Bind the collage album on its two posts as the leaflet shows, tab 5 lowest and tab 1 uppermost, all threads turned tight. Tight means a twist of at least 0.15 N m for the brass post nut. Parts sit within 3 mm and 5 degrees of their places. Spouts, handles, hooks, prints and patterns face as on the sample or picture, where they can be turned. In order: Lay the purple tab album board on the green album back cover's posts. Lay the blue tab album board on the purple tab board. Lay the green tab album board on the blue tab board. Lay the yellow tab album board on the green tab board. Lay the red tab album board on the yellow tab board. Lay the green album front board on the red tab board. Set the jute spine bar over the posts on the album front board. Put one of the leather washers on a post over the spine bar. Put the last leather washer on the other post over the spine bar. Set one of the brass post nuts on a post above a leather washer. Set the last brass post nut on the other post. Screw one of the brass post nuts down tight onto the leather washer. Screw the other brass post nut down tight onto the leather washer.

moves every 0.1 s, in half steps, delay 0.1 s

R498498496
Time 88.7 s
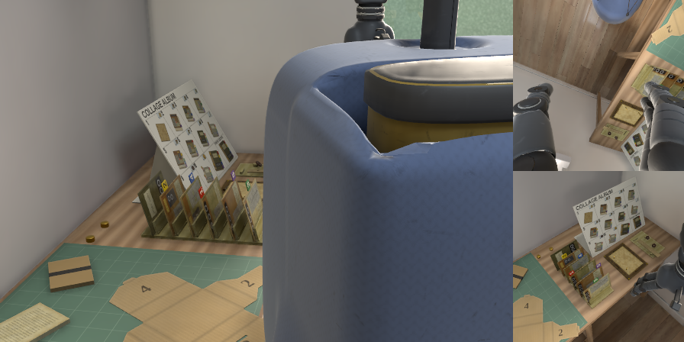C521 R557587578500600499402500482153t500408677i515590678m485590678e652475527

R498492496
R498478499e500486503
R498462499e500468503
R497450498e502460501
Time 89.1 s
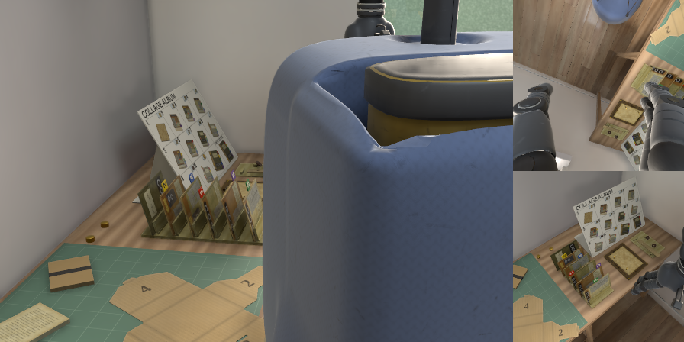C521 R557584578500600499402500482153t500408677i515590678m485590678e652474527

R498452496e502462501
R498454496e502464501
R498458499e502466504
R498464499e501466506
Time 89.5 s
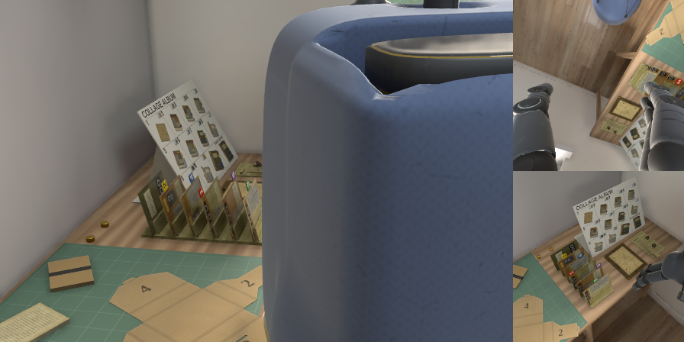C521 R557574578500600499402500482153t500408677i515590678m485590678e652464526

R497474498e501470508
R498488496
hold
hold
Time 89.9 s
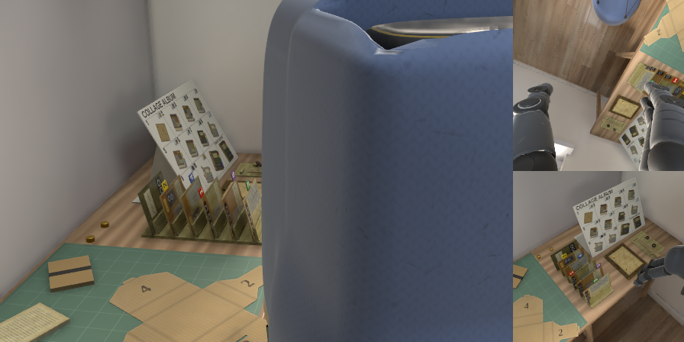C521 R557570578500600499402500482153t500408677i515590678m485590678e652458527

hold
hold
B500499501
B500496507
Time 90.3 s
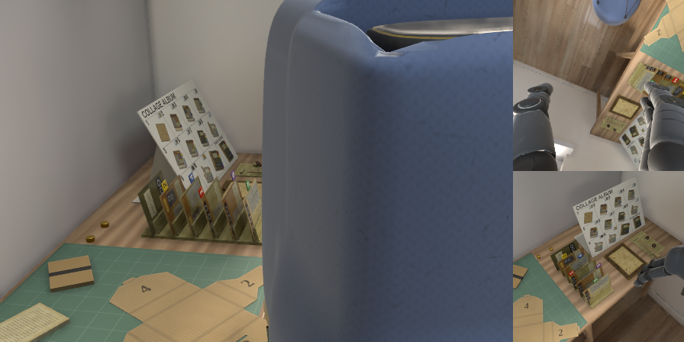C521 R557570578500600499402500482153t500408677i515590678m485590678e652458527

B501492518
B502486529
B502480538
B503476548
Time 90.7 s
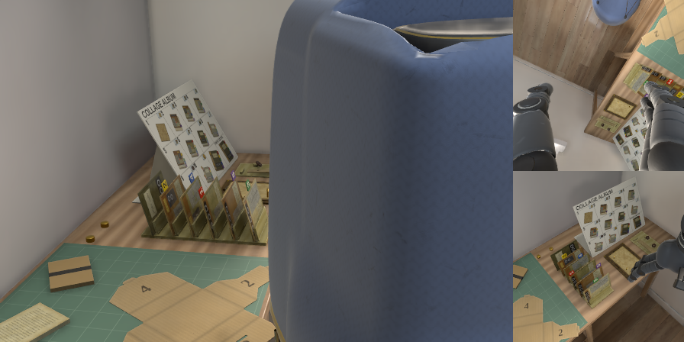C521 R550570579500600499403500475153t500408677i515590678m485590678e650458533

B504472557
B505468564
B505466569
B506464574
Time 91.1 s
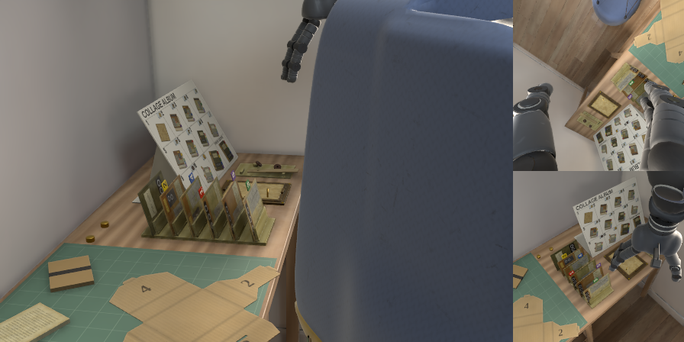C521 R531570581500600499409500458153t500408677i515590678m485590678e638458553

B506462577
B506461577
B506462577
B506463575
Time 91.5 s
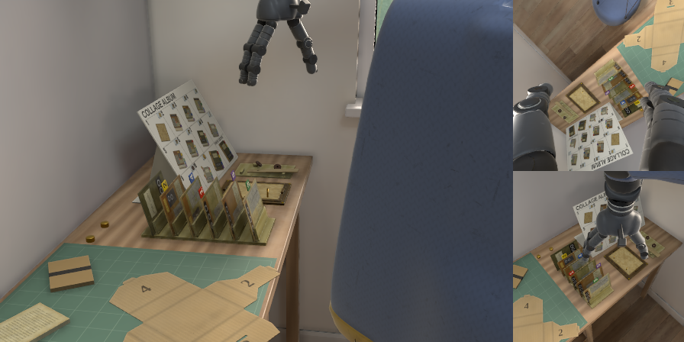C521 R506570579501600499421500438153t500408677i515590678m485590678e617458576

B506465571
B505467566
B504471559
R501496496 B503475551
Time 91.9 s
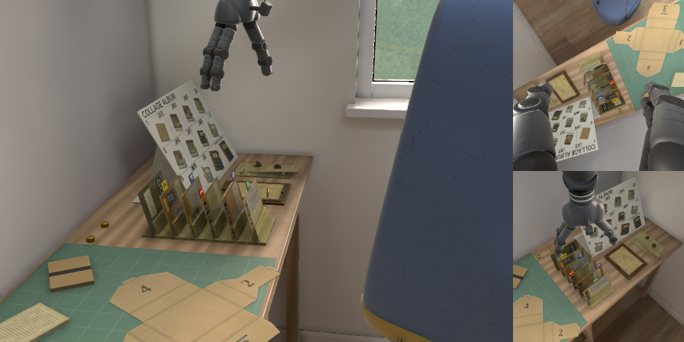C521 R484570571501600499436500423153t500408677i515590678m485590678e592458592

B503479542
B502484532
B501489521
B501495510
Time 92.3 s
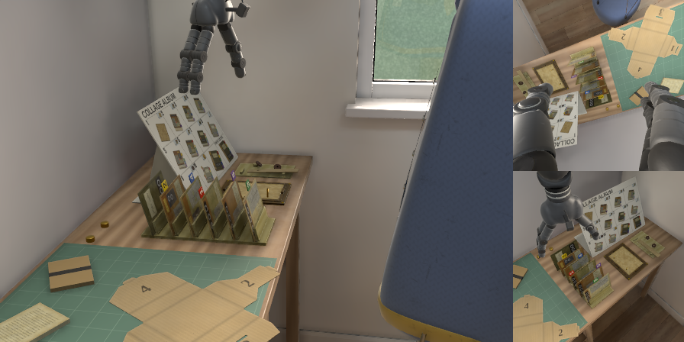C521 R473570565501600499446500416153t500408677i515590678m485590678e576458599

hold
hold
hold
hold
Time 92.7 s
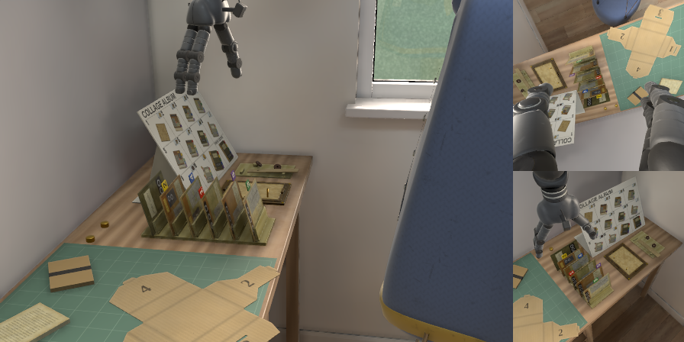C521 R472570565501600500447500415153t500408677i515590678m485590678e574458600

R502506504499492502500t500501500i500499500m500499500
R502516507499482504500t500510500i500490500m500490500
R503530512498468506500t500512500i500488500m500488500
R504540518497458508500t500511500i500489500m500489500
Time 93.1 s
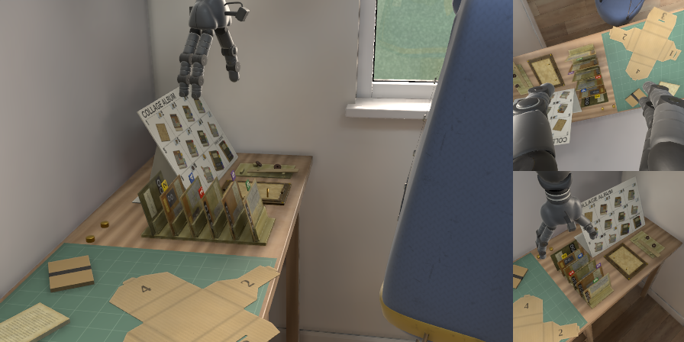C521 R472573566499600499455498411148t500414677i515584679m485584679e575459602

R504548521495452509500t500508499i500490499m500490499
R505550522494448511500t500507500i500489500m500489500e525564555
R507550523494448511500t500506500i500489500m500489500e525568555
R506552525496448512500t500506500i500489500m500489500e525558545
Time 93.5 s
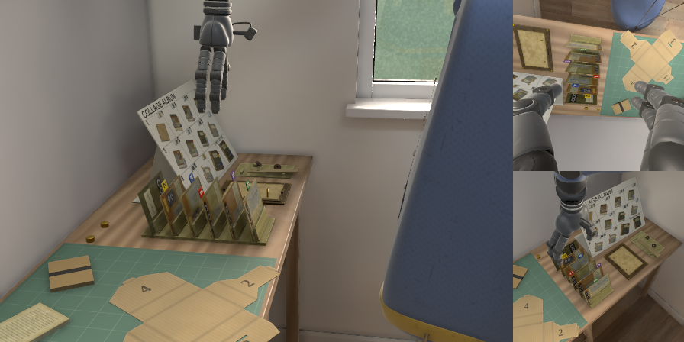C521 R473584571494600493492492401123t500425677i515570678m485570678e579468611

R504550524497448510500t500507500i500489500m500489500e521568547
R504550521497448510500t500507500i500489500m500489500e518572548
R504552524494448511500t500508500i500489500m500489500e520556536
R504550524494448511500t500509500i500488500m500488500e516548528
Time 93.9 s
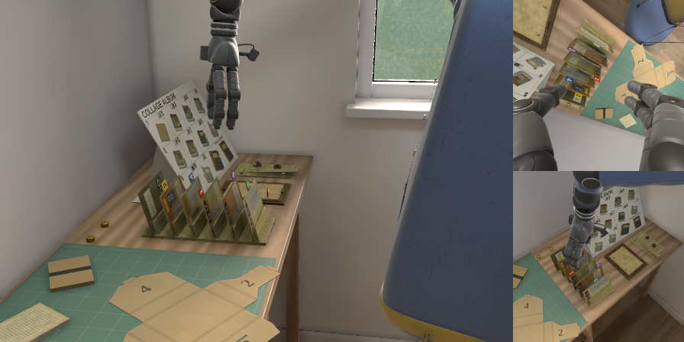C521 R474596577490598485533489406102t500433677i515558678m485558678e584482621

R504550524497448510500t500509500i500488500m500488500e514564534
R504550524497448510500t500509500i500488500m500488500e511564532
R504552524494448511500t500509500i500488500m500488500
R504550524494448511500t500509500i500488500m500488500e504548521
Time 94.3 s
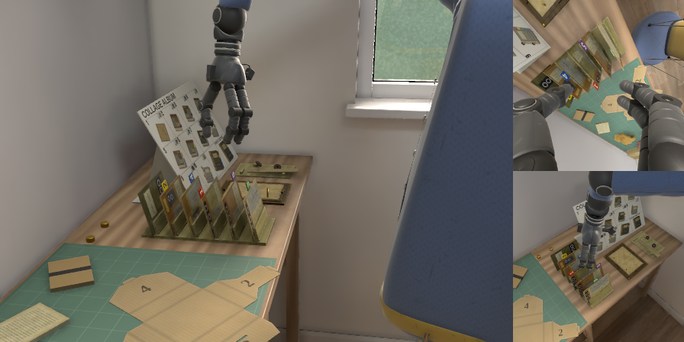C521 R474608583490597477568490427078t500444677i515544678m485544678e586494627

R504550524497448510500t500511500i500488500m500488500e500556523
R503550522497448510500t500511500i500487500m500487500
R503548522495452509500t500512500i500487500m500487500
R502542520495456509500t500512500i500487500m500487500e485534509
